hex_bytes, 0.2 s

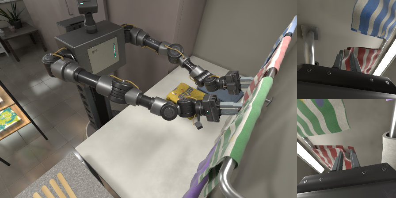R 348 422 373, 77 -48 -41, 42 88 -22, 21. L 502 436 544, 66 -51 -55, -39 -86 33, 21. Base. Camera 1649, 3 72 70, 100 -4 0

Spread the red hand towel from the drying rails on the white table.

80280581D80B7EF7EDE5F8067F381B8137FF7FFDF5800800800
